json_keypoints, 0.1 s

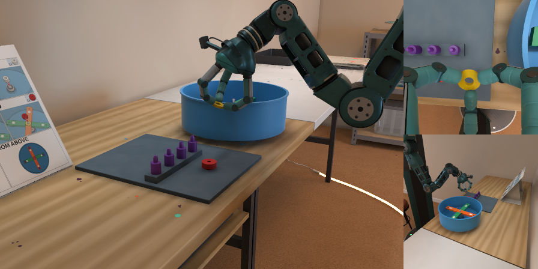R 279 407 128, 14 31 -94, 29 -92 -26, 25, tips 0 -22 136, 17 10 136, -18 11 136. Base. Camera -633 684 370, 92 -24 -31, -25 -97 1
{"arm": {"points": [261.8, 369.1, 241.0, 272.5, 427.7, 134.4, 285.8, 386.0, 122.4], "thumb": [0.0, -22.4, 136.3], "index": [16.6, 9.6, 136.5], "middle": [-18.5, 10.7, 136.3]}, "base": [0.0, 0.0, 0.000]}

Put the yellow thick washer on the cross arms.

{"arm": {"points": [295.1, 354.8, 249.4, 312.9, 402.8, 139.9, 316.9, 374.2, 132.1], "thumb": [0.0, -20.0, 134.4], "index": [12.6, 5.6, 133.5], "middle": [-14.5, 7.2, 133.3]}, "base": [0.1, 0.0, 0.000]}
